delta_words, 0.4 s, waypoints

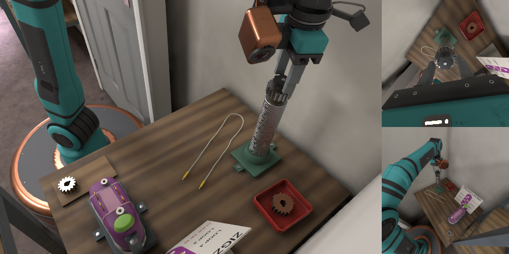R 199 341 431, 0 100 0, 5 0 -100, 52. Camera 1373, 1 76 65, 100 -2 0

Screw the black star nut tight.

R left 41 up 51 away 15 tipaway 0 open 12
